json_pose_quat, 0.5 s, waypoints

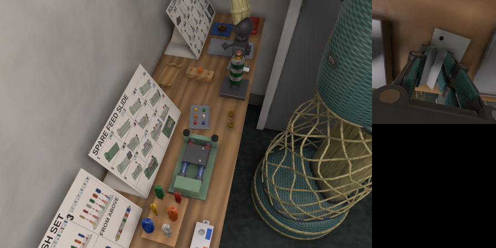R 373 -402 24, 0 0 -100, -47 -88 0, 28. Base. Camera 694 617 1021, -2 -58 -82, -99 11 -5
{"arm": {"position": [0.373, -0.402, 0.024], "rotation": [0.002, -0.970, 0.242, 0.000], "gripper": 0.028}, "base": [0.000, 0.000, 0.000]}

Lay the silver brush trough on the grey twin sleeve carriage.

{"arm": {"position": [0.381, -0.404, 0.048], "rotation": [0.003, -0.978, 0.210, 0.000], "gripper": 0.000}}
